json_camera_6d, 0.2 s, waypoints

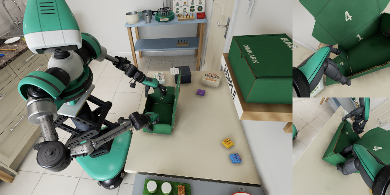R 34 162 900, 30 70 65, 26 -71 65, 18, tips 17 32 123, 23 65 124, 7 64 125, -10 43 55, -22 42 51. L 58 -15 1032, 23 70 67, -97 10 23, 96, tips 15 13 123, 24 -104 125, 7 -107 125, -10 -41 66, -22 -39 59. Base. Camera 784, -11 -72 -69
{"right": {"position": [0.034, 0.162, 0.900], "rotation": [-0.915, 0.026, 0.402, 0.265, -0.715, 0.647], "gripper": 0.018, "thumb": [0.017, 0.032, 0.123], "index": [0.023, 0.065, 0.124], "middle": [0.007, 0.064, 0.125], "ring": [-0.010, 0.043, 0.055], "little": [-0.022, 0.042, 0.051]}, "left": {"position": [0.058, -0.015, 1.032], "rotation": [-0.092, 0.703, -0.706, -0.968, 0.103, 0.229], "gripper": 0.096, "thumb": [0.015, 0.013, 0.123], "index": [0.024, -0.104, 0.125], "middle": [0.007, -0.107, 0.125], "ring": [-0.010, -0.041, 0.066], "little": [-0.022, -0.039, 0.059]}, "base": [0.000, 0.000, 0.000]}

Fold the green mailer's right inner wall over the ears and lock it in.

{"right": {"position": [0.033, 0.167, 0.905], "rotation": [-0.919, 0.013, 0.394, 0.267, -0.716, 0.646], "gripper": 0.003, "thumb": [0.018, 0.042, 0.120], "index": [0.023, 0.064, 0.124], "middle": [0.007, 0.063, 0.124], "ring": [-0.011, 0.043, 0.057], "little": [-0.022, 0.042, 0.051]}, "left": {"position": [0.059, -0.013, 1.034], "rotation": [-0.092, 0.703, -0.705, -0.972, 0.091, 0.218], "gripper": 0.096, "thumb": [0.015, 0.012, 0.123], "index": [0.024, -0.106, 0.124], "middle": [0.007, -0.107, 0.125], "ring": [-0.010, -0.040, 0.065], "little": [-0.022, -0.040, 0.060]}, "base": [0.000, 0.000, 0.000]}
